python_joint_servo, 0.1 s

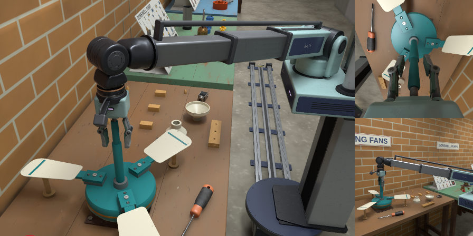R joints -47 100 244 244 0 -100 133, 683 688 1106, 0 0 -100, 100 8 0, 44. Torso joints 683. Base. Camera 449 1321 1601, 11 -83 -54, -99 -14 2
arm.servo_j([-0.827, 1.741, 0.244, 0.244, 0.000, -1.740, 2.320])
arm.gripper.move(0.044)
torso.move(0.683)
base.move(0.000, 0.000, 0.000)

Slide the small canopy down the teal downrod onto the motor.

arm.servo_j([-0.827, 1.767, 0.247, 0.247, 0.000, -1.766, 2.320])
arm.gripper.move(0.064)
